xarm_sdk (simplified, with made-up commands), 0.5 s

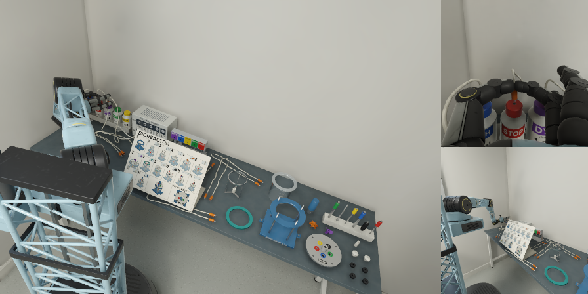R 939 425 989, 94 -31 17, -31 -95 1, 0, tips 0 -12 159, 30 94 176, 0 9 161, -30 94 177. Base. Camera -588 -432 2015, 78 1 -62, 15 -97 17
arm.set_servo_cartesian([938.6, 425.2, 988.8, 3.1, -80.0, 158.7])
arm.set_gripper_position(0)
arm.move_thumb(0.0, -11.5, 158.9)
arm.move_index(30.3, 93.8, 176.4)
arm.move_middle(0.0, 8.5, 161.3)
arm.move_ring(-30.3, 93.5, 176.8)
base.move(0.0, 0.0, 0.0)

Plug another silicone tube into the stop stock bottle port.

arm.set_servo_cartesian([947.2, 422.0, 979.8, -3.8, -81.1, 165.5])
arm.move_thumb(0.0, 0.5, 150.8)
arm.move_index(30.3, 94.2, 176.4)
arm.move_middle(0.0, -9.5, 149.3)
arm.move_ring(-30.3, 93.9, 177.0)
